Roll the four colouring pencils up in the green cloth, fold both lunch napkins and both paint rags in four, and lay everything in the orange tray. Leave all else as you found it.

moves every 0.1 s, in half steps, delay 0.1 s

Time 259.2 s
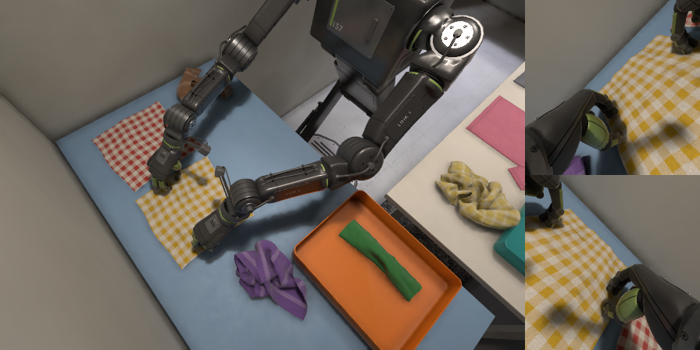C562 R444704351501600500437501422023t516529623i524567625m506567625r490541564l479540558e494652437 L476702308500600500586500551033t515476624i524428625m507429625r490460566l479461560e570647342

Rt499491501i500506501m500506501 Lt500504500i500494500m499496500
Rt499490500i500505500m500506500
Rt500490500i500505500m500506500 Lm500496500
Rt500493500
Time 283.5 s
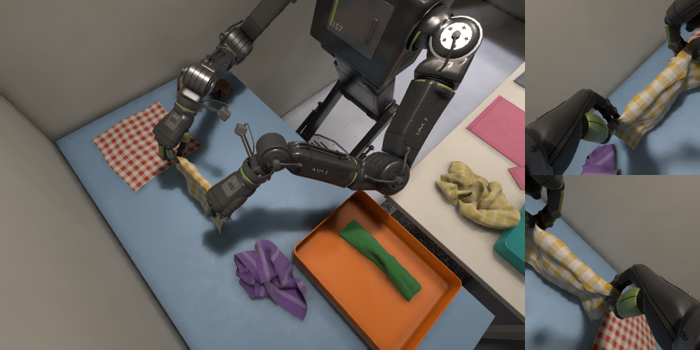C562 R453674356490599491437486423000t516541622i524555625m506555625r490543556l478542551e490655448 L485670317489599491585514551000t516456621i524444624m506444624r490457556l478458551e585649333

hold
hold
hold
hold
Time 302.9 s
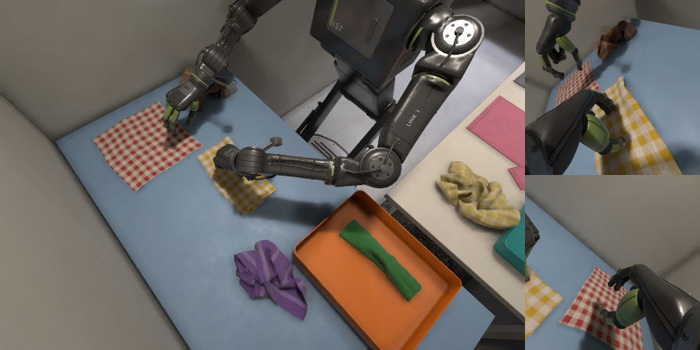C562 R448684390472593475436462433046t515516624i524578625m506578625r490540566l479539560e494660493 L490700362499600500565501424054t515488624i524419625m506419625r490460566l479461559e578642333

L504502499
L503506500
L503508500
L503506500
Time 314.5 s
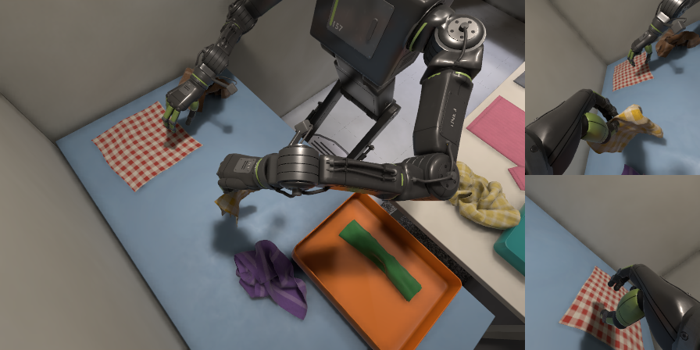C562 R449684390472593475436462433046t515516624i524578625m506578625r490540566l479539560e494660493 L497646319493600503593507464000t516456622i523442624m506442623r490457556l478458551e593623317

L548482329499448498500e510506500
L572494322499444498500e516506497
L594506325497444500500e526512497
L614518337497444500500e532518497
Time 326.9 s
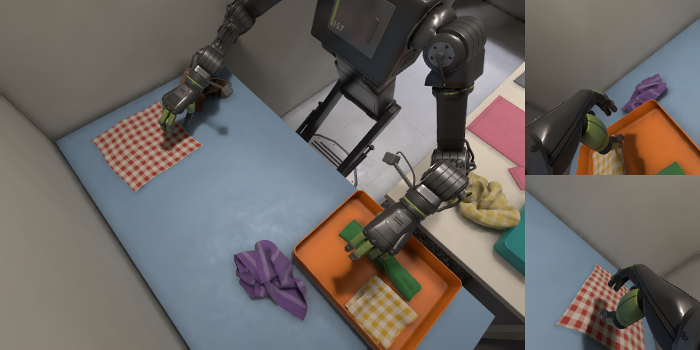C562 R445686389476595479435468431046t515516624i524578625m506578625r490540566l479539560e492659490 L566662293482597485575524562046t515483624i524423625m506423625r490460566l479461559e643666351

R446526472516494482500 L426508501503508495500
R446526475516496482500 L424508502505510493500
R448526475516496485500 L426508504505510493500
R450524477516494485500 L429508504505508496500
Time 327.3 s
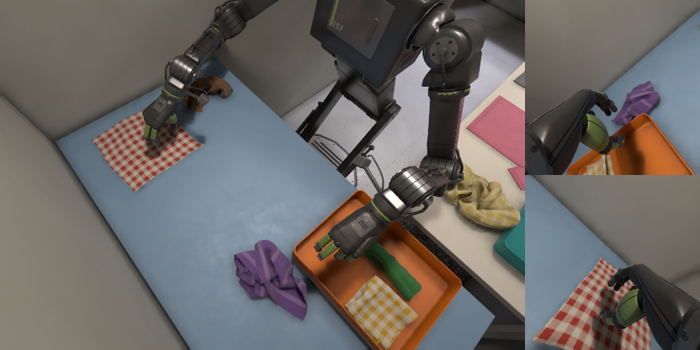C562 R434693383490599490435486426046t515516624i524578625m506578625r490540566l479539560e484654478 L549664293486598490580517557046t515483624i524423625m506423625r490460566l479461559e632664343

R458520480513494487500 L439506504503508497500
R470518486508496491500 L450506502502506496500
R486512493 L467504501
R497508500 L481504502502502499500
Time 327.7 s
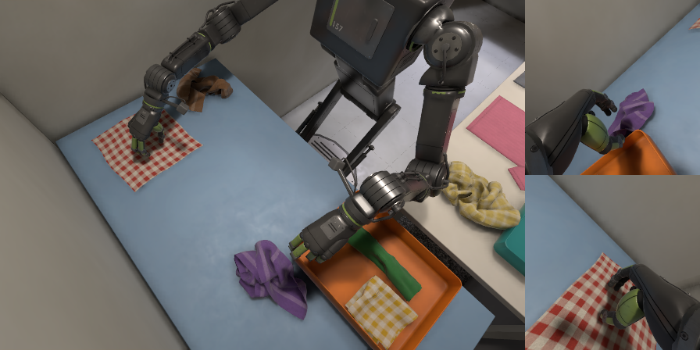C562 R426698379499600499437498422046t515516624i524578625m506578625r490540566l479539560e480648464 L536667293489599493583513554046t515483624i524423625m506423625r490460566l479461559e620662339

R501506504 L487504500
R503506503500502500500 L487504500
R501508502 L484504500500502500500
R501508502 L484504500502502499500
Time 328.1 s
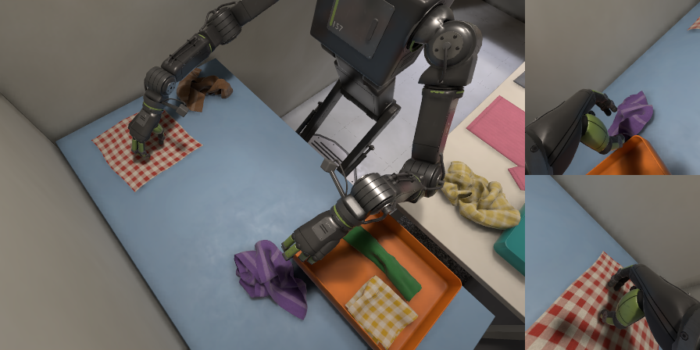C562 R426700379499600498436498423046t515516624i524578625m506578625r490540566l479539560e481649463 L533668293490599493584512553046t515483624i524423625m506423625r490460566l479461559e616662338

R501508502 L484504500
R501506502 L486504501502500499500
R501506502 L486504501500502497500
R501506502 L486504501
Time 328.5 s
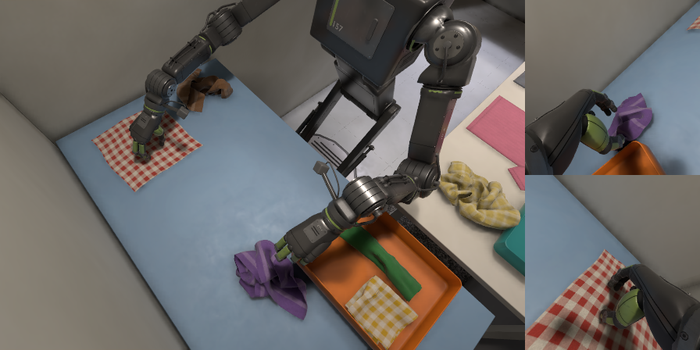C562 R426702379499600499436498423046t515516624i524578625m506578625r490540566l479539560e481649463 L529669293491599495585510552046t515483624i524423625m506423625r490460566l479461559e613662338

R503506500 L484504500502502499500
R503506500 L484502500
R501506502 L489502499
L493502501
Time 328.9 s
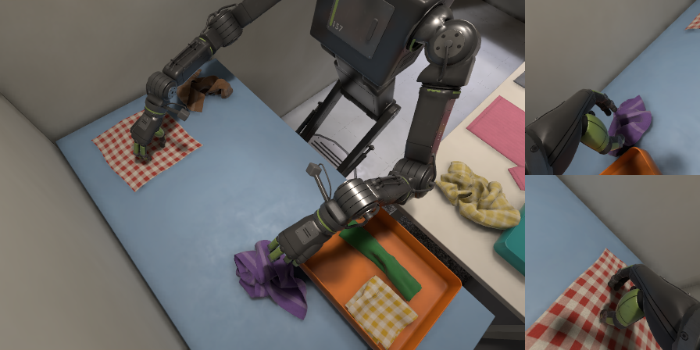C562 R426704379499600499436498423046t515516624i524578625m506578625r490540566l479539560e482650463 L526671292492600496586509551046t515483624i524423625m506423625r490460566l479461559e610661337

R501502502 L498500501500500500500
R501502502
hold
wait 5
R511502494
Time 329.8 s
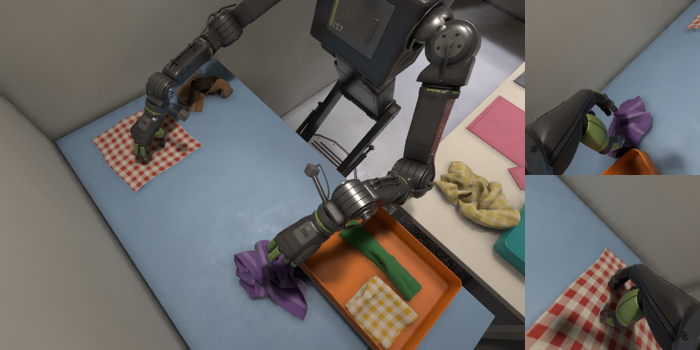C562 R426704379499600499436498423047t515516624i524578625m506578625r490540566l479539560e482650462 L525671292492600496586509551046t515483624i524423625m506423625r490460566l479461559e609661337

R520502484t501501500
R531502472
R541502464
R545502460
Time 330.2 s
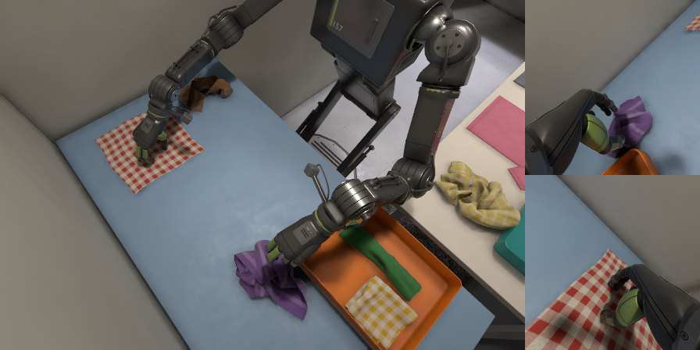C562 R429704375499600499436498423046t514516624i524578625m506578625r490540566l479539560e483651460 L525671292492600496586509551046t515483624i524423625m506423625r490460566l479461559e609661337

R545502460500502500500
R545502460
R545502460t502500501e511504473
R544502462e511502473
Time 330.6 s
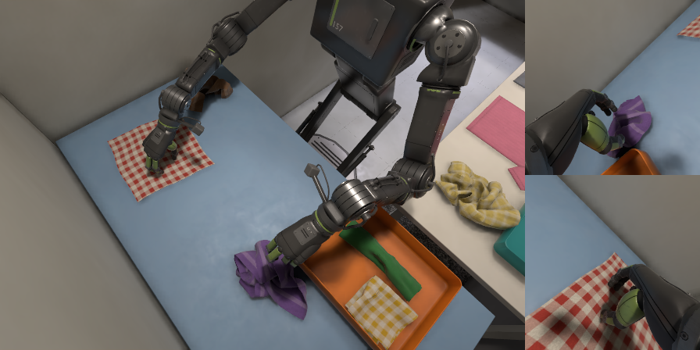C562 R438704366499600499436499423046t514517624i524578625m506578625r490540566l479539560e486652455 L525671292492600496586509551046t515483624i524423625m506423625r490460566l479461559e609661337

R544502462500502500500 L501496502
R545502460
R544502459t503499500
R542502460
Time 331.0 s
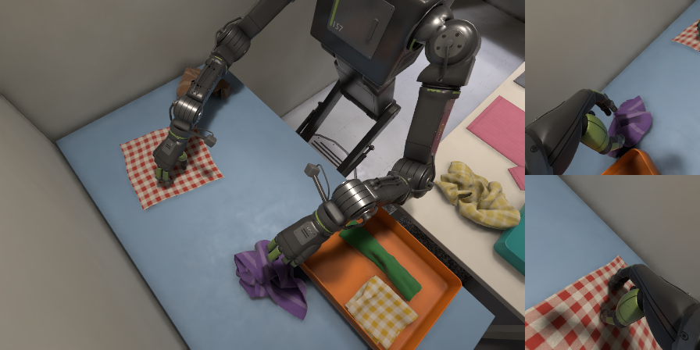C562 R447704357499600499435499424046t514517625i524578625m506578625r490540566l479539560e488653448 L525671292492600496586509551046t515483624i524423625m506423625r490460566l479461559e609661337

R544502462498502501500
R544502462
R544502462
R544502462499502498500
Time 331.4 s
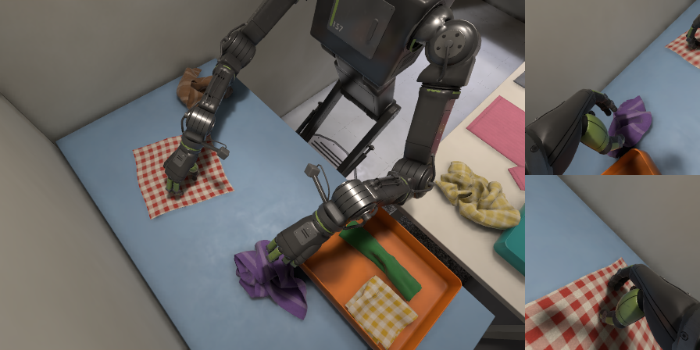C562 R456704348499600499435498424047t516516625i524578625m506578625r490540566l479539560e493653441 L525671292492600496586509551046t515483624i524423625m506423625r490460566l479461559e609661337

R544504462t501500499
R544502462
R544502462
R542502460e521484459
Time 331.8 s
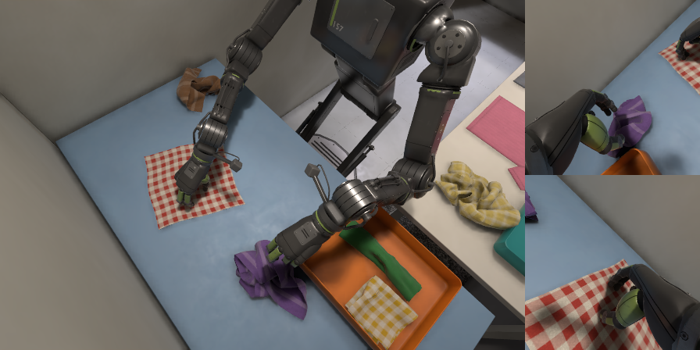C562 R465704339500600499434499425047t516516624i524578625m506578625r490540566l479539560e498653433 L525671292492600496586509551046t515483624i524423625m506423625r490460566l479461559e609661337

R542502463500502500500t500500501e512474461
R533502471e506474469
R525502480e504480476
R514502491e503490487
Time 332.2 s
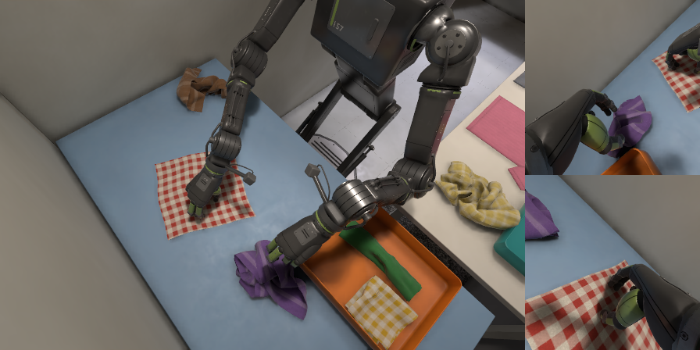C562 R474704330499600499434499425047t514516624i524578625m506578625r490540566l479539560e501648425 L525671292492600496586509551046t515483624i524423625m506423625r490460566l479461559e609661337

hold
hold
Rt502501500
R501500504t502500500i500501500m500501500 L498498501t500501500i500499500m500499500
R499492506t503499500 L496500501500502500500
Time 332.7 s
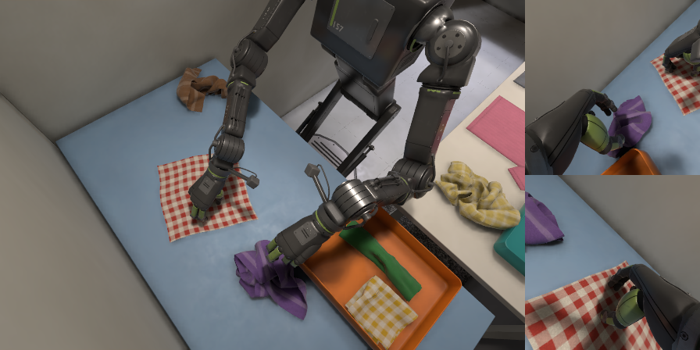C562 R475704329500600499434499425046t514516624i524578625m506578625r490540566l479539560e501647424 L525671292492600496586509551046t515483624i524423625m506422625r490460566l479461559e609661337

R499482508e485494507 L490502503
R496470514t500499500e475488513 L479504509500504500500
R492466522498502501500t499500500e472490520 L469508513499506498500
R488474533500506500500t498500500 L458516521499510498500
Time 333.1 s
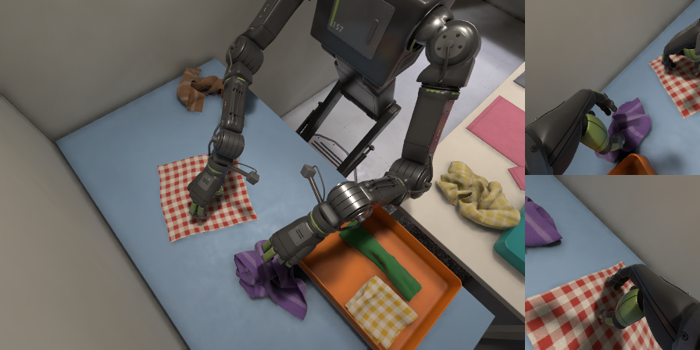C562 R475700331499600499433498426048t516515624i524578625m506578625r490540566l479539560e498646426 L522672293492600496587509549047t515484624i524422625m506422625r490460566l479461559e607661337

R486486543500512500500 L450520528500514497500
R484492550500516500500 L441524533500516497500
R479494553500516500500 L437526534502514499500
R478494555500514500500 L435526535502514499500
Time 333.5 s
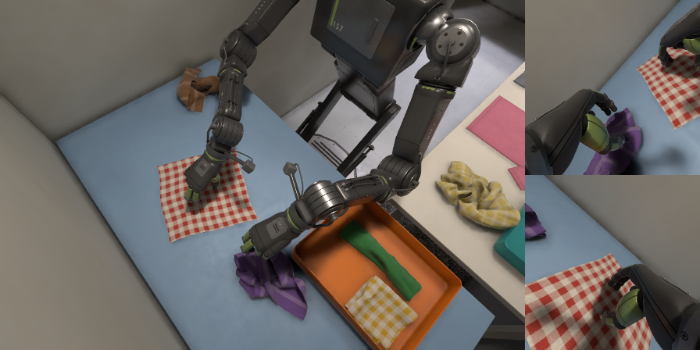C562 R471697340499600499426498432048t515515624i524578625m506578625r490540566l479539560e493648433 L510678298494600497592506540047t515484624i524422625m506422625r490460566l479461559e599660338

R479494556502514499500 L437526536500516497500
R480494555502514499500 L437526536500516497500
R480494555500514500500 L437526534500514500500
R480494555500514500500 L437526534500514500500
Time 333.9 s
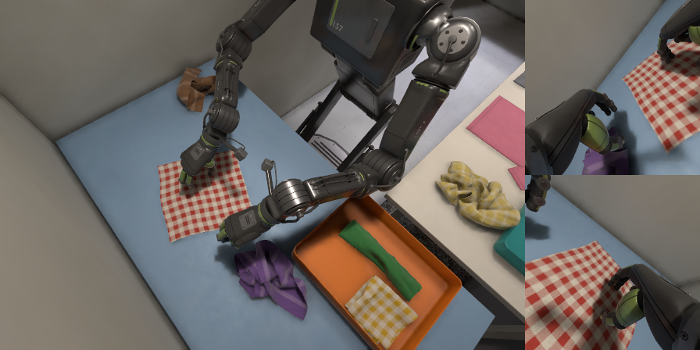C562 R466696352499600499420498441048t515515624i524578625m506578625r490540566l479539560e489650443 L495684306496600499596504529047t515484624i524422625m506422625r490460566l479461559e589658341

R480494555500514500500 L437526536500514497500e450476505
R479494553500514500500 L437526536500514497500e448470503
R481494552500514500500 L440524531500514497500
R486494543502512499500 L452518526500512500500
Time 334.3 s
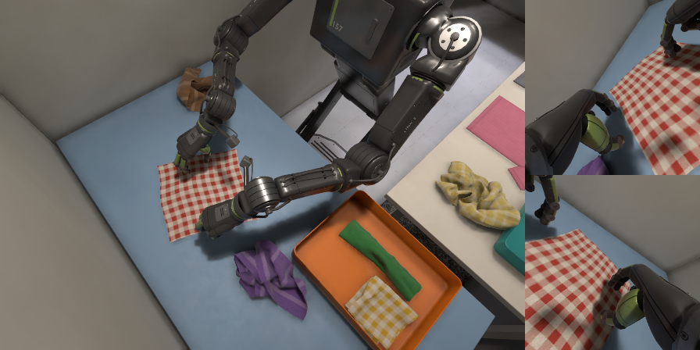C562 R462695363498600499414498450048t515515624i524578625m506578625r490540566l479539560e486653453 L481691313498600500598502518047t515484624i524422625m506422625r490460566l479461559e578653343

R491496530502508499500 L467512519500508500500
R497498515500504500500 L486506511500504500500
L497500505
L503498500
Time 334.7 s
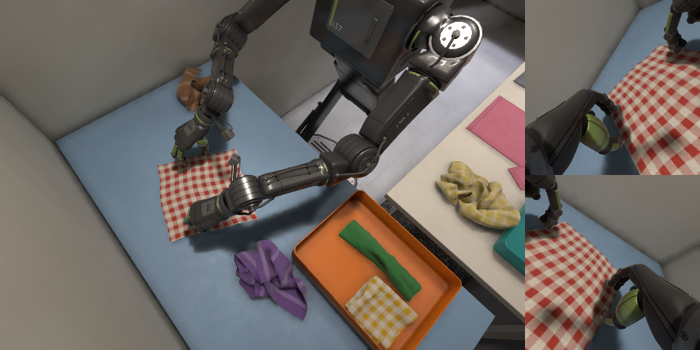C562 R459695369499600499411499455048t515515624i524578625m506578625r490540566l479539560e485653458 L475693317499600500599501513047t515484624i524422625m506422625r490460566l479461559e570649345

hold
hold
hold
R501510504t500499500i500501500m500501500 L503510503t500502500i500498500m500499500
R501522507 L502522506
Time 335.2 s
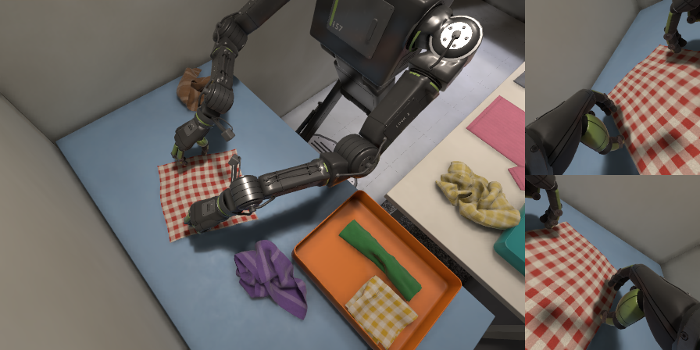C562 R460695369499600499411499454048t515515624i524578625m506578625r490540566l479539560e485653458 L475693317499600500599501513047t515484624i524422625m506422625r490460566l479461559e570649345

R501530507 L502528509i500499500
R499528506 L502526506
R501520504 L504520505
R503512503 L503512503
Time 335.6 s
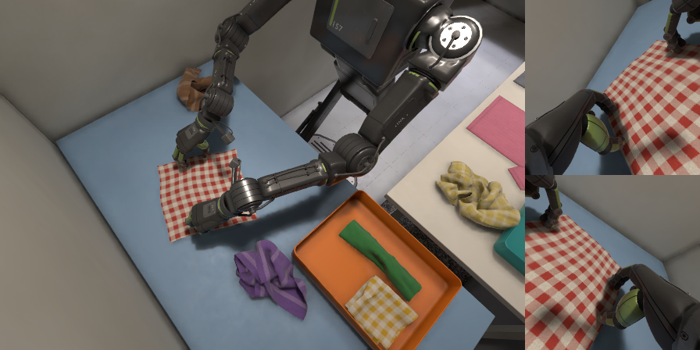C562 R459701370499600499411499454050t515515624i524579625m506579625r490540566l479539560e487655459 L475699318499600500599501513050t515486624i524421625m506421625r490460566l479461559e570651347

R503510500 L501508502
R503508500 L501508502
R501508502 L501508502
R501508502 L503506503
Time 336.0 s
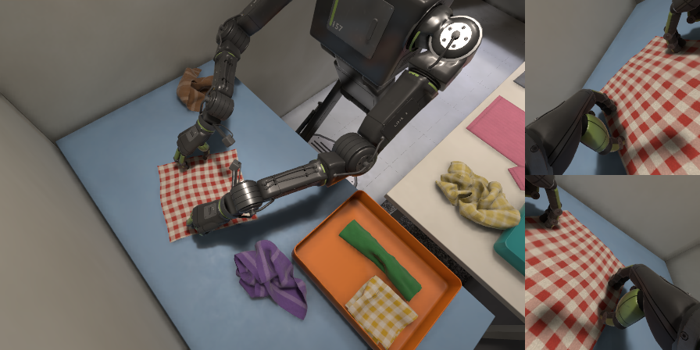C562 R459704370499600499411499454050t515515624i524579625m506579625r490540566l479539560e488656459 L475702318499600500599501513050t515486624i524421625m506421625r490460566l479461559e569651348

L504506502t501499500
hold
R501508502
Rt501500500
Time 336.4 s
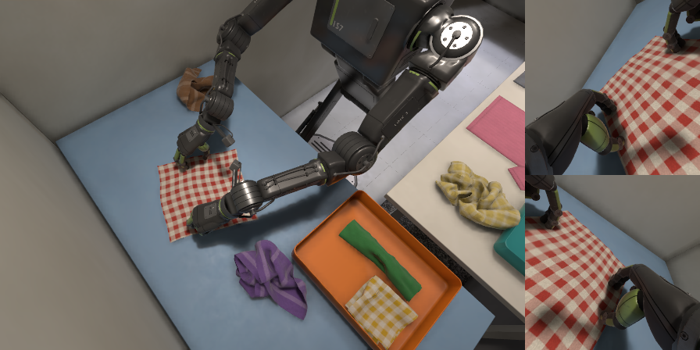C562 R459704370499600499411499454050t514514624i524579625m506579625r490540566l479539560e488656459 L475702318499600499599501513050t514486624i524421625m506421625r490460566l479461559e569651348

R503508503500500500500t501501500
Rt501506500i499497500m500497500r500500499l500500499 Lt501492500i499504500m500503500r500500499
Rt501513499i499494500m500494499r500500497l500500497 Lt502486499i499507500m500506499r500500497l501500498
Rt502519497i499491499m500491498l501500497 Lt502481497i499509499m500509498
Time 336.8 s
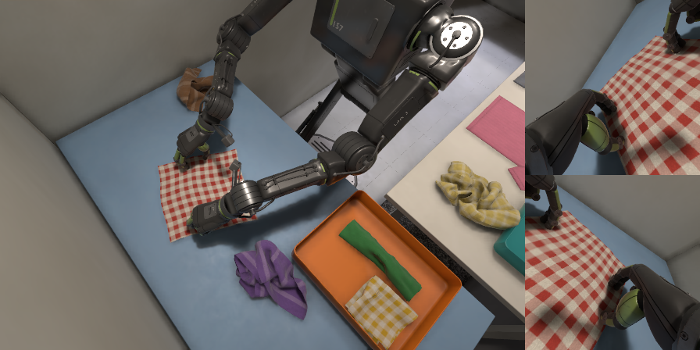C562 R459704370500600499411499454047t514515624i524578625m506578625r490540565l479539559e488656459 L475702318499600500599501513046t514484624i523423625m506422625r490460566l479461559e569651348

Rt502517497i500492499m500492498r500500497 Lt501484497i500508499m500508498r500500497l501499497
Rt501509499i500494499r500500497l501501498 Lt500494499m500505500r500500497
Rt500501501i500497500m500498500l500500498 L506504501500500500500t500500501l500500498
Rt499496501i500500501m500500501r500500499l500500499 Lt500504502i500500501m500499501r500500499l501500500
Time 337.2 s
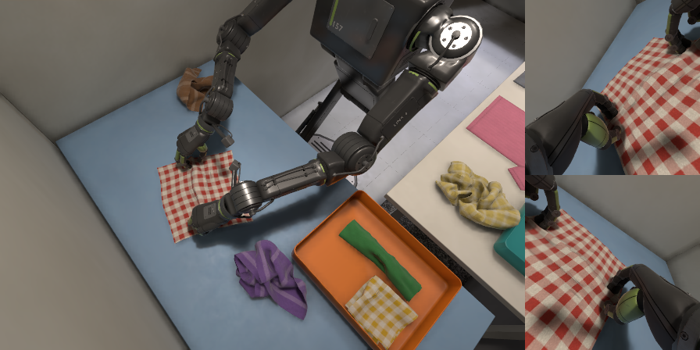C562 R459704370499600499411499454021t516533622i523569624m506569623r490540561l479540556e488656459 L474703318498600500599502513021t516468622i523431624m506431624r490460562l479460556e569651348

R504504505501500502500t499491502i500502501m500502502r500500502l500500502 L506504501500500500500t499507502i500498501m500498501r500500502l500500502
Rt499489503i501503501m500503502r500500504l500500503 Lt499510502i500497501m500496501l500500504
R503506503i501501500m500501501r500500504 Lt499508502i500498501m500499501r500500502
R503506503500500500500t499492502l500500502 L506506501500500500500t499508501i501499500r500500502
